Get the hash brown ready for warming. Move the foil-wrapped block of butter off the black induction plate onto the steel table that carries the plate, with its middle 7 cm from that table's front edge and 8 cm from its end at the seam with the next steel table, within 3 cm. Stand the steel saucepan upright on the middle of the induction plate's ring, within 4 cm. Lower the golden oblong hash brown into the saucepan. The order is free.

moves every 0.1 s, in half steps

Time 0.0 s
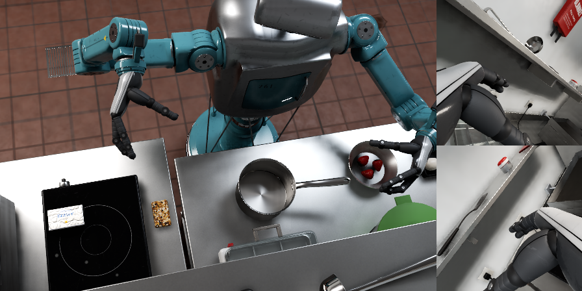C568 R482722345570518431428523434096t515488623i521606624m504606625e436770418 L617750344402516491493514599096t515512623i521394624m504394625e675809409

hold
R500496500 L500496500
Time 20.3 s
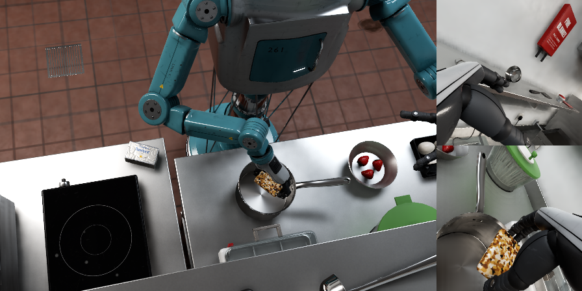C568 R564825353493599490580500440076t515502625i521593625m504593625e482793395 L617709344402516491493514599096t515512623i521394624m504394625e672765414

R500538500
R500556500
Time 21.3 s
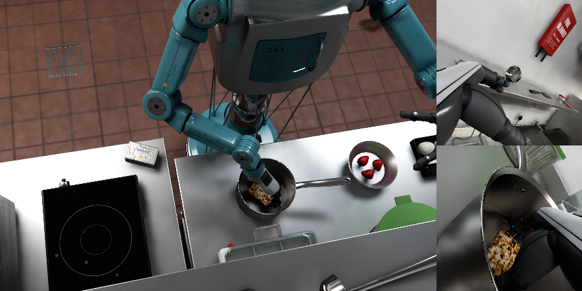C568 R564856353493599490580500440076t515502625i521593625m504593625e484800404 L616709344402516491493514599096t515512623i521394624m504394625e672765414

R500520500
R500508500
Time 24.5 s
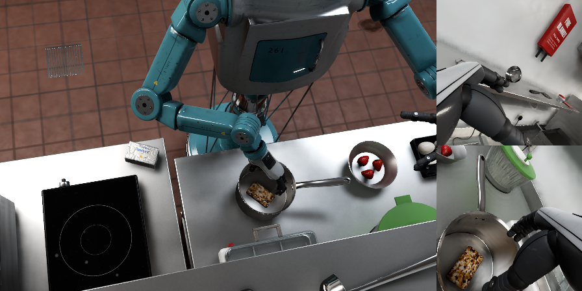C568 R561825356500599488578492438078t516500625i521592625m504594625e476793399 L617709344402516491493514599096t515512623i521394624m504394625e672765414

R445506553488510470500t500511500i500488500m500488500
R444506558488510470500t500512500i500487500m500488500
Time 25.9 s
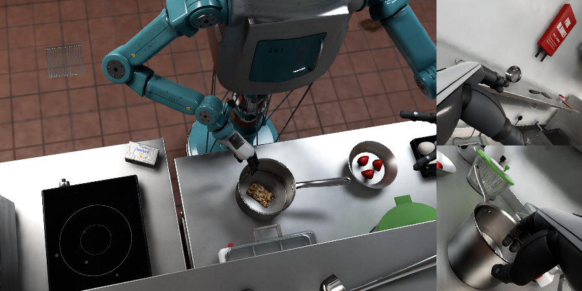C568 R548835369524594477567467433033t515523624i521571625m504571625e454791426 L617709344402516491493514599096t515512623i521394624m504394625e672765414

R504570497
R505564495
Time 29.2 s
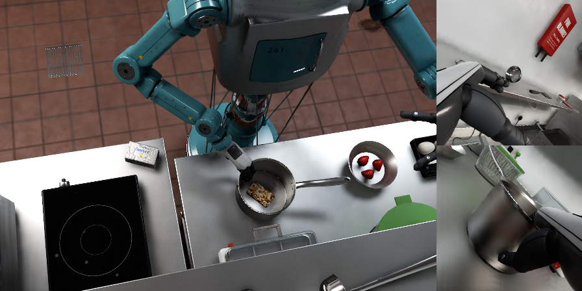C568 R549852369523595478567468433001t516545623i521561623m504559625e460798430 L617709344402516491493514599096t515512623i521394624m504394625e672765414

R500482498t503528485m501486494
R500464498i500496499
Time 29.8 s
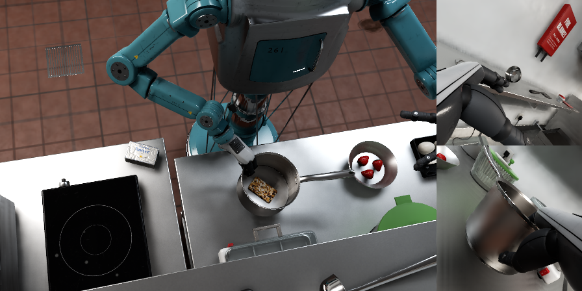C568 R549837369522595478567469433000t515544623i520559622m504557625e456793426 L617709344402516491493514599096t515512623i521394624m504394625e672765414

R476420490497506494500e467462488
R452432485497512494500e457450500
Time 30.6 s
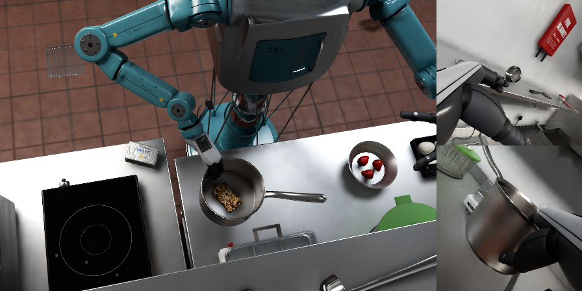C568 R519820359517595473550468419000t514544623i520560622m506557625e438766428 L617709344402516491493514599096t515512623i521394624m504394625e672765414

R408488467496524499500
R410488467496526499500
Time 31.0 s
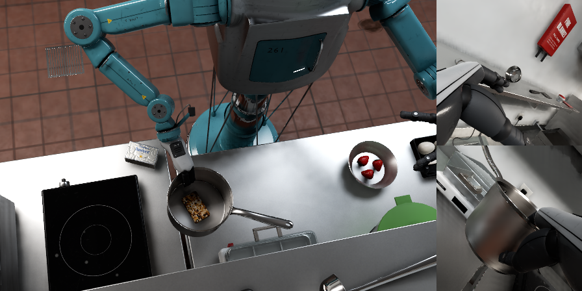C568 R500819352511595471535469412000t514544623i520560622m506557625e434754431 L617709344402516491493514599096t515512623i521394624m504394625e672765414

R402498468496530499500
R404498468494530499500t506529484i500498500m499486492
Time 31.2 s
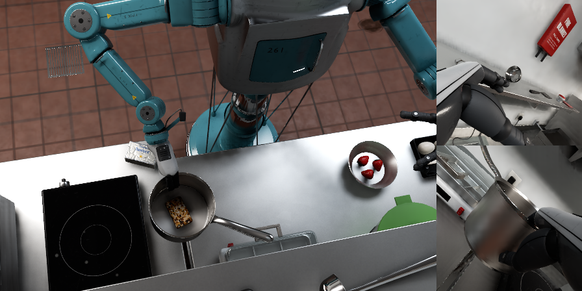C568 R489819348508595470525469408000t514544623i520560622m506557625e434755436 L617709344402516491493514599096t515512623i521394624m504394625e672765414

R406500467494528499500
R406502467496530499500e503514518
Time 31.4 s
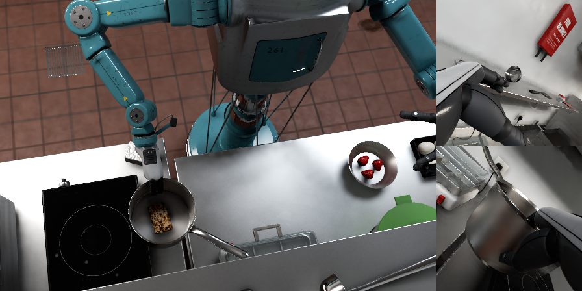C568 R479820345505595469516468406000t514544623i520560623m504557625e434757439 L617709344402516491493514599096t515512623i521394624m504394625e672765414

R406506469496530499500e504514509
R408508469494530499500e503516507
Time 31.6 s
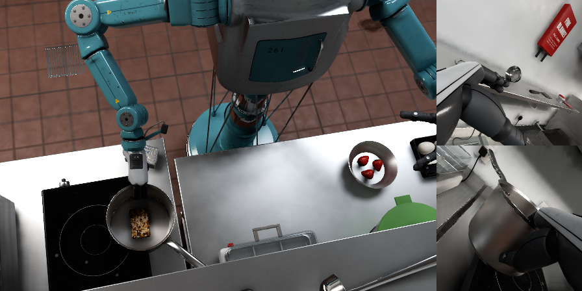C568 R469821341501595469505469405000t514544623i520561623m503557625e434757439 L616709344402516491493514599096t515512623i521394624m504394625e672765414

R410508469494530499500
R413508470496530501500
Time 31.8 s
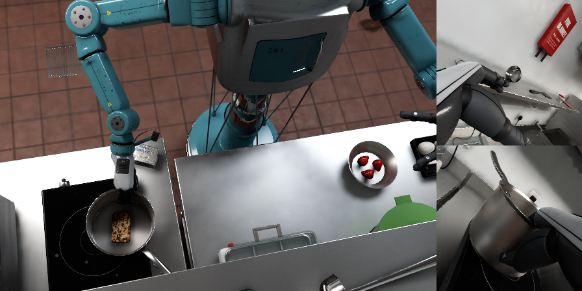C568 R459822338498595469494469405000t514544623i520561623m503557625e434758438 L616709344402516491493514599096t515512623i521394624m504394625e672765414

R424506474496526501500
R437504480494520501500
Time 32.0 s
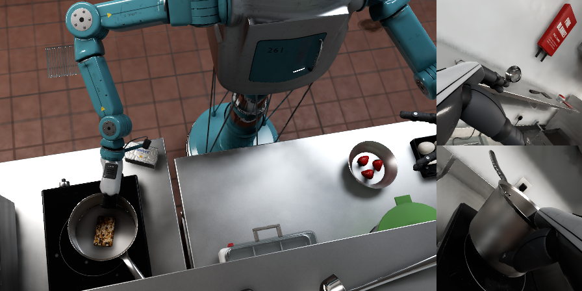C568 R451824335495595470485469406000t514544623i520561623m503556625e434758436 L616709344402516491493514599096t515512623i521394624m504394625e672765414

R455502486494514501500
R472500491494510501500
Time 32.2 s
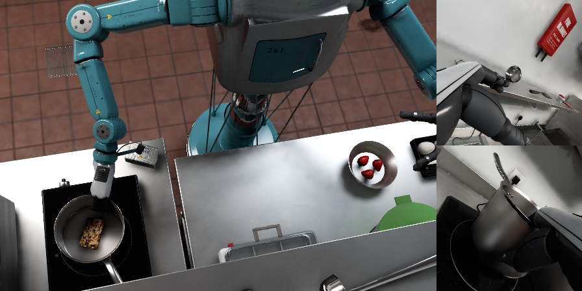C568 R445825333493595470480469407000t515545623i520561623m503556625e435759435 L616709344402516491493514599096t515512623i521394624m504394625e672765414

R487496494494506501500
hold
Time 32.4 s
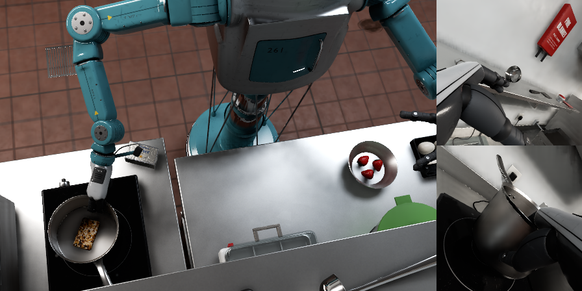C568 R443825332493595469477469408000t515545623i520561623m503556624e435759435 L616709344402516491493514599096t515512623i521394624m504394625e672765414

hold
R500494502493500503500
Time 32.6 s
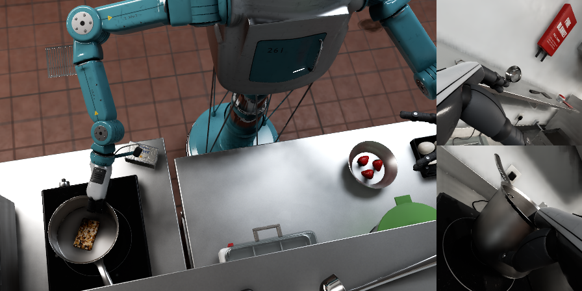C568 R443825332493595469477469408000t515545623i520561623m503556625e435759435 L616709344402516491493514599096t515512623i521394624m504394625e672765414

hold
hold
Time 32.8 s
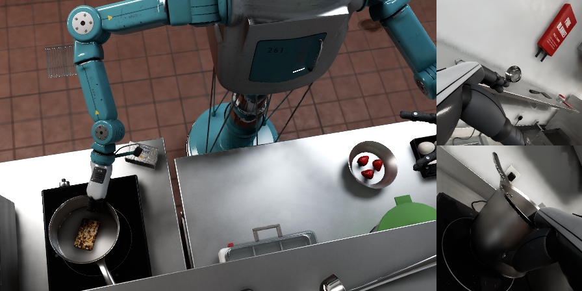C568 R443825332492594468477467408000t515545623i520561623m503556625e435760436 L616709344402516491493514599096t515512623i521394624m504394625e672765414

R502510500e502504498
R502524500e505516495
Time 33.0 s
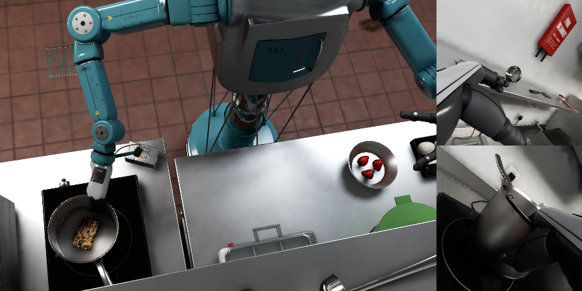C568 R443826332492594468477467408000t515545623i520561623m503556625e435760435 L616709344402516491493514599096t515512623i521394624m504394625e672765414

R502530500e510532498
R502526500494500499500e511538506
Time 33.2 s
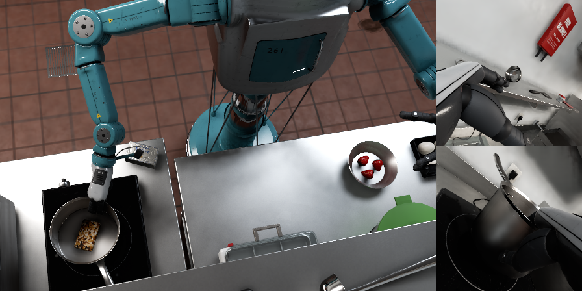C568 R443830332491594468477467408000t515545623i520561623m503556625e436762434 L616709344402516491493514599096t515512623i521394624m504394625e672765414

R500522502e511534506
R500518502e511534506
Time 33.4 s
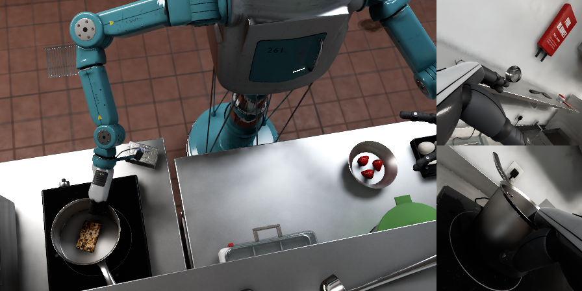C568 R443833332492594468477467408000t515545623i520561623m503556625e436764434 L616709344402516491493514599096t515512623i521394624m504394625e672765414

R502516500e509528506
R502512500e509526504
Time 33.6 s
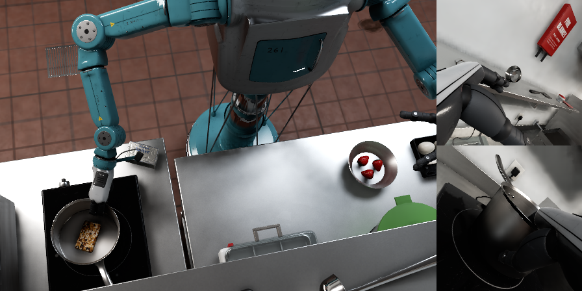C568 R443835332492594468477467409000t515545623i520561623m503556625e437766434 L616709344402516491493514599096t515512623i521394624m504394625e672765414

R502504500e507520507
Re505516505
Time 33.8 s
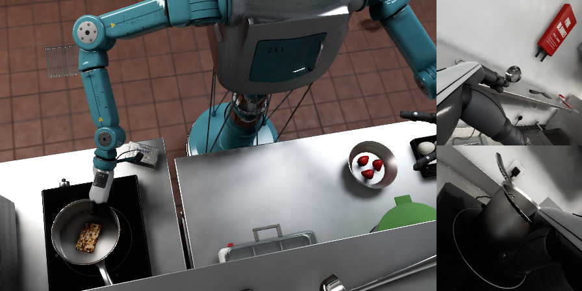C568 R443835332492594467477466409000t515545623i520561623m503556625e438767434 L617709344402516491493514599096t515512623i521394624m504394625e672765414

Rm502486492e503510506
Re503510506
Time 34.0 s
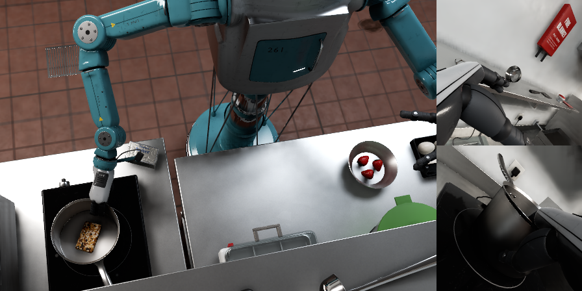C568 R443836332492594467477466409000t516545623i520561623m504556625e437767434 L617709344402516491493514599096t515512623i521394624m504394625e672765414

Re505512503
Re505512503
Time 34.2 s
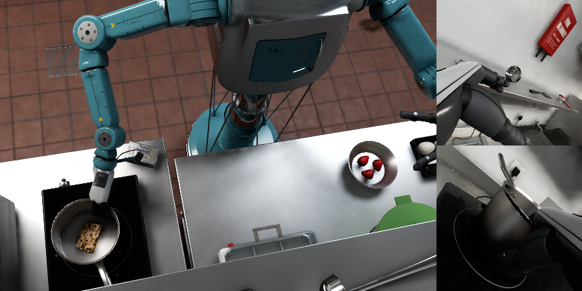C568 R443836332492594467477466409000t517545623i520561623m506556625e438767434 L616709344402516491493514599096t515512623i521394624m504394625e672765414

R500500500500500500500t503521490i500498500m499489494
Rt501508497i500499500m499496498
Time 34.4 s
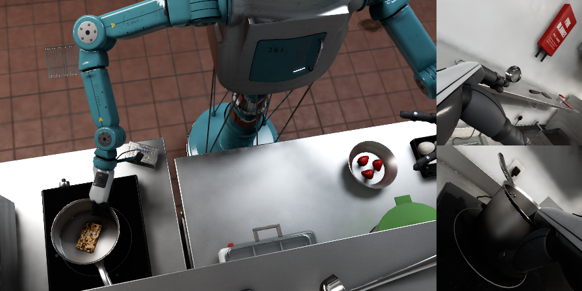C568 R443836332493594468477467408000t517545623i521561623m506556625e437767434 L617709344402516491493514599096t515512623i521394624m504394625e672765414

Rt500499500i500501500m500501500
Rt500499500i500501500
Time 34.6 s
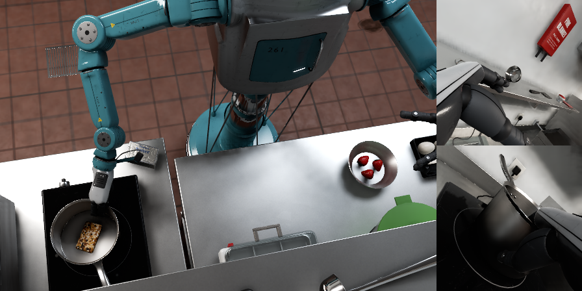C568 R443836332493595468477468408001t517543624i520562623m506556625e437766434 L617709344402516491493514599096t515512623i521394624m504394625e672765414

Rt500499499i500502500m501502500
Rt499500499i500502500m500503500
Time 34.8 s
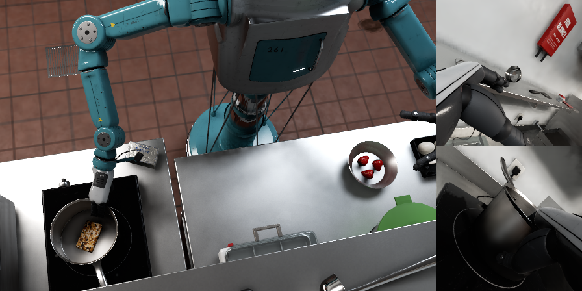C568 R443835332493595468477467408004t517541624i520564623m506557625e437767434 L617709344402516491493514599096t515512623i521394624m504394625e672765414

Rt499494499i500506500m500507500
Rt498481500i500516501m500512500
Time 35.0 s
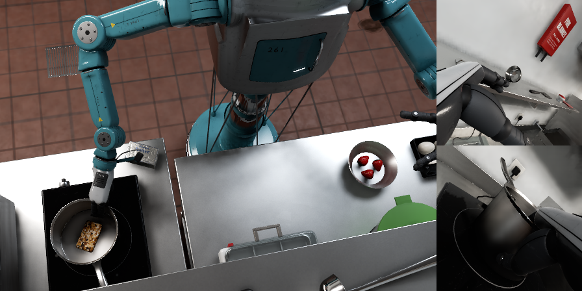C568 R443836332493594468477467409008t517540623i521566623m506560625e437767434 L617709344402516491493514599096t515512623i521394624m504394625e672765414

Rt497478500i500519501m499510500
Rt498487501i501517501m499507501
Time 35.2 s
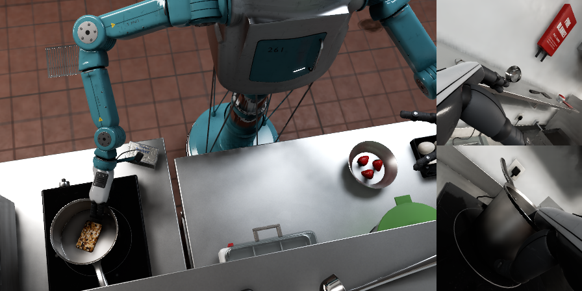C568 R443836332493594468477467409032t516526623i521578624m506568625e438767434 L617709344402516491493514599096t515512623i521394624m504394625e672765414

Rt500496501i501508501m498503501
Ri500498501
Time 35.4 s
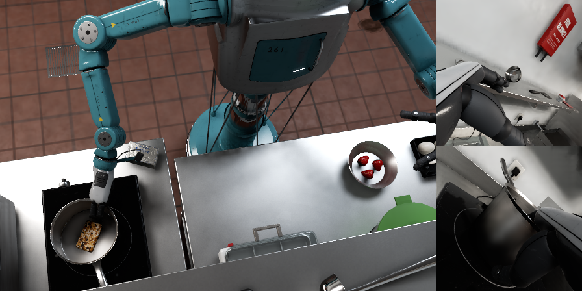C568 R443836332493594467477467409042t515521624i521586625m505571625e438768434 L617709344402516491493514599096t515512623i521394624m504394625e672765414

Ri500493500
Ri500492500
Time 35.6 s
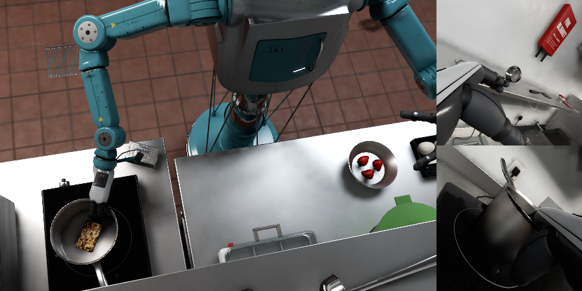C568 R443836332492594467477466409040t515522624i521583625m504571626e438768434 L617709344402516491493514599096t515512623i521394624m504394625e672765414

Ri500494500
hold
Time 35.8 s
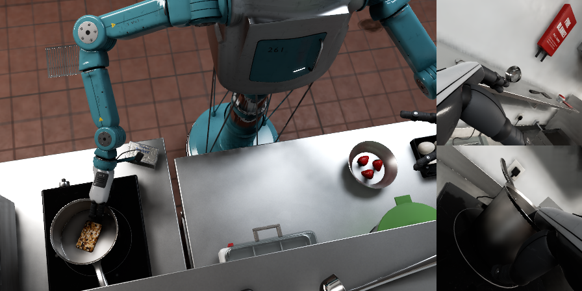C568 R443836332492594467477466409037t515522624i521578625m504571626e438768434 L617709344402516491493514599096t515512623i521394624m504394625e672765414

hold
Ri500499500
R500496502
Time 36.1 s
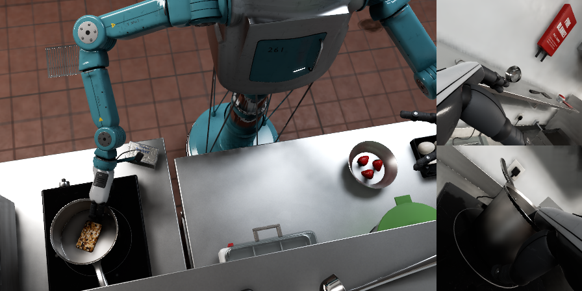C568 R443836332492594467477466409037t515522624i521577625m504571626e438767434 L617709344402516491493514599096t515512623i521394624m504394625e672765414

R500478500500500502500
R500458500
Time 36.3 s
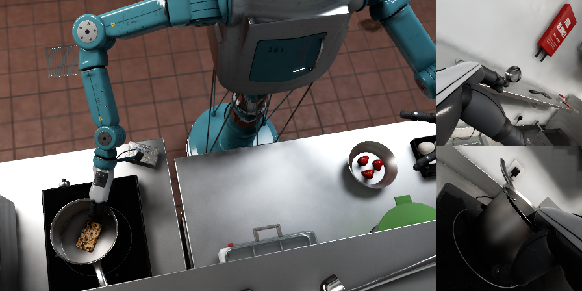C568 R443834332492594467477466409037t515522624i521577625m504571626e437766434 L617709344402516491493514599096t515512623i521394624m504394625e672765414

R500436500i500499500
R500420502i500498500
